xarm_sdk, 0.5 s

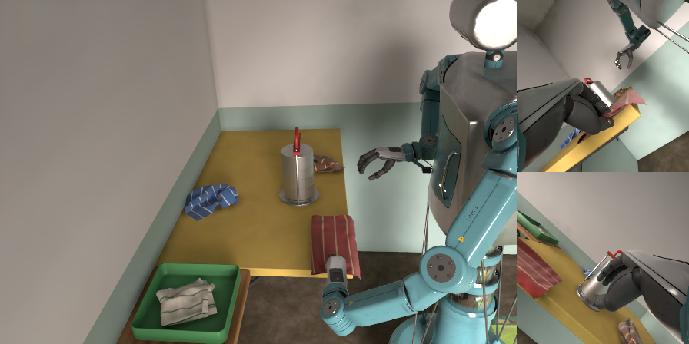R 308 -232 121, 66 10 -74, 74 11 67, 30, tips 15 24 124, 21 68 125, 4 69 125. L 421 126 11, 6 -76 -64, -5 64 -76, 0, tips 15 -34 124, 21 -48 125, 4 -50 126. Base. Camera 449 1076 865, 15 -86 -48, -99 -13 -8
right.set_servo_cartesian([308.2, -232.1, 120.9, 138.1, 0.0, 98.4])
right.set_gripper_position(262)
right.move_thumb(15.1, 24.3, 124.0)
right.move_index(21.2, 68.5, 124.8)
right.move_middle(4.3, 69.1, 125.1)
left.set_servo_cartesian([421.1, 126.3, 11.1, -130.2, 0.4, -175.5])
left.set_gripper_position(2)
left.move_thumb(15.0, -33.7, 124.3)
left.move_index(21.0, -48.2, 124.7)
left.move_middle(3.8, -49.7, 125.7)
base.move(0.0, 0.0, 0.0)

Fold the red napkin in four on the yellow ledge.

right.set_servo_cartesian([308.3, -232.2, 120.8, 138.1, 0.0, 98.4])
right.set_gripper_position(263)
right.move_thumb(15.2, 24.0, 124.0)
right.move_index(21.2, 68.6, 124.8)
right.move_middle(4.4, 68.8, 125.1)
left.set_servo_cartesian([421.1, 121.4, 28.7, -132.9, 0.3, -175.6])
left.set_gripper_position(0)
left.move_thumb(16.0, -40.2, 122.8)
left.move_index(20.5, -44.2, 123.0)
left.move_middle(4.4, -46.0, 123.8)
base.move(0.2, 0.1, 0.0)
